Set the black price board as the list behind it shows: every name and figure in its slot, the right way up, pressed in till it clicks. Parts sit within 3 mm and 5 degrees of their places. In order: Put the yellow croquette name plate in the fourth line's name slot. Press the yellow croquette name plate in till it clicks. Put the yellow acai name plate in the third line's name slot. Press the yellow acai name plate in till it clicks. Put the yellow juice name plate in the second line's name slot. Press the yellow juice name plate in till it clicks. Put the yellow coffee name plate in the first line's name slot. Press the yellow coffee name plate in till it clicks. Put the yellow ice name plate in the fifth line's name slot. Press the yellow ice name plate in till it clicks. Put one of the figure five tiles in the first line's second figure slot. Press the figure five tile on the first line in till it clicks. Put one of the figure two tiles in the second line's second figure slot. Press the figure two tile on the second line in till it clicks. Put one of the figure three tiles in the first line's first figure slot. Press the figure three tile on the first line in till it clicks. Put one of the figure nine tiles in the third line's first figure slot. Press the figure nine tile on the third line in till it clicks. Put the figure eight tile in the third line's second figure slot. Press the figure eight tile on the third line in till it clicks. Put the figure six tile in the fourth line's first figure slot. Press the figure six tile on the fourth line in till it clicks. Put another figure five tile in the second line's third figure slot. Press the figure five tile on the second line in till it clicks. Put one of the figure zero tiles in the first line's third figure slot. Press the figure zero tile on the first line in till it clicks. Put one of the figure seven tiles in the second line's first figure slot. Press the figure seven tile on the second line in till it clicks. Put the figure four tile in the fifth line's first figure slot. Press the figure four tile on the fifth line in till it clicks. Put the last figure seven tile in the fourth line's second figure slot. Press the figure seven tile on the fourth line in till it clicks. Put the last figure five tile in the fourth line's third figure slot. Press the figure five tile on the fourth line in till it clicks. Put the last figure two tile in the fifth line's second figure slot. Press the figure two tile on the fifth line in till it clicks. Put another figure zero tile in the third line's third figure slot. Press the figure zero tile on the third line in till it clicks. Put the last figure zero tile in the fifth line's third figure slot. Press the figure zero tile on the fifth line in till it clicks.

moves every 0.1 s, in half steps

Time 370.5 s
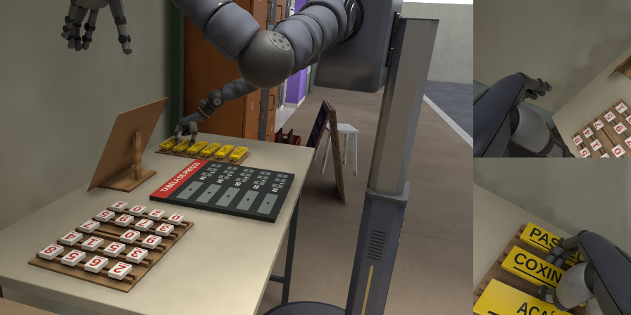C519 R454620632491598480404497529034t515523624i523572625m506571625r490541562l479540556e552536639 L436517453500600500590500456096t515512623i521394624m504394625r487393622l472396602e515517418

R502476500i500494499m499494499r500500497l501501498
R504450496l501501498
R516440471t500507499i500496499m500495499r500500497l500500498
R530448444l500500498
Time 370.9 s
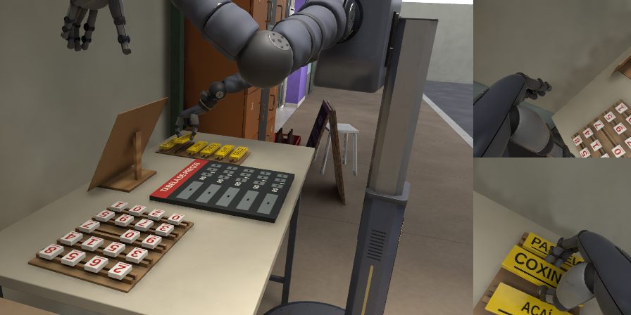C519 R456610628492598480404498529034t515522624i524572625m506571625r490541559l479540554e555533645 L436517453500600500590500456096t515512623i521394624m504394625r487393622l472396602e515517418

R540466423t500508499r500501497l500500498
R547484410t501510498i499496499m500495498l500501498
R549496406t501511498i499495499m500494498e522520502
R547500408t501512497r499501499l500501499e516522497
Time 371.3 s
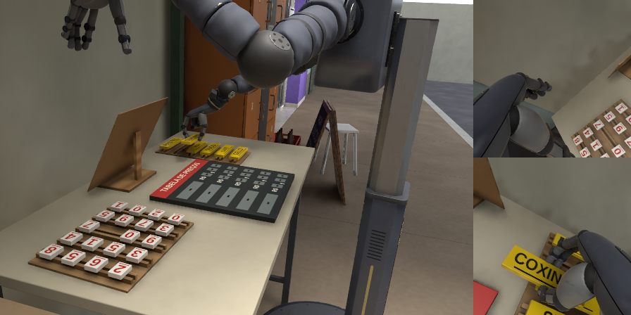C519 R466607609492598480404498529034t515522624i523571625m506571625r490542557l478541552e562535648 L436517453500600500590500456096t515512623i521394624m504394625r487393622l472396602e515517418

R549502406t501512498e511526489
R549500404500498500500r499501499
R549500404t500510499i500496500m500495499
R549502406t500508499i500497500m500496499
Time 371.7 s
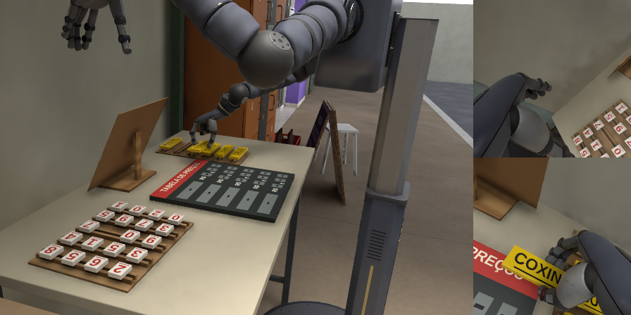C519 R477607588492598480404498528034t515522625i523572625m506571625r490542556l478542551e564542644 L436517453500600500590500456096t515512623i521394624m504394625r487393622l472396602e515517418

R549502406t500509498i500496500e498530472
R549502408t500508498e494530468
R549502408e493532462
R549502406e492534454
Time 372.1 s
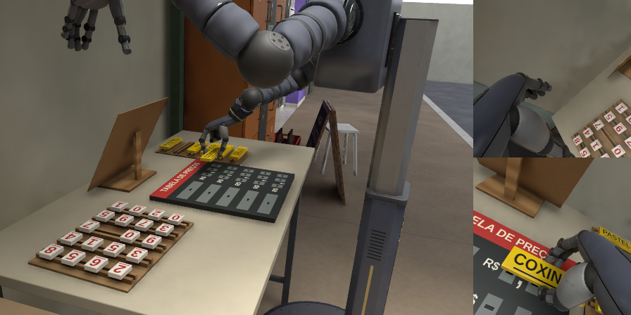C519 R488607568492598480404498528034t515522624i524571626m506571625r490542556l478542551e563549637 L436517453500600500590500456096t515512623i521394624m504394625r487393622l472396602e515517418

R549500406i500497499e492534450
R549500406e492534446
R549500406500498500500e494532442
R547502406e493532436
